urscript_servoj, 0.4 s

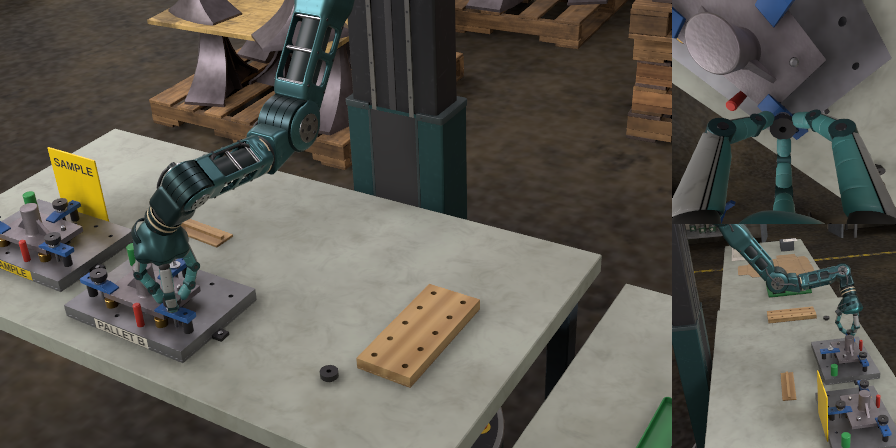R joints 2 27 72 -38 -86 -108, 549 -80 89, 0 0 -100, -26 97 0, 26, tips 0 -22 153, 18 10 152, -19 11 152. Torso joints 820. Base. Camera 1514 1020 1080, -68 -51 -52, -56 82 -8
servoj([0.0265, 0.4705, 1.2483, -0.6638, -1.5010, -1.8879])
rq_move(210)
set_thumb([0.000, -0.022, 0.153])
set_index([0.018, 0.010, 0.152])
set_middle([-0.019, 0.011, 0.152])
set_torso([0.820])
set_base([0.000, 0.000, 0.0000])

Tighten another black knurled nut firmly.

servoj([0.0458, 0.7384, 0.7541, -0.5848, -1.8917, -1.0229])
rq_move(237)
set_thumb([0.000, -0.007, 0.147])
set_index([0.003, 0.001, 0.144])
set_middle([-0.004, 0.002, 0.144])
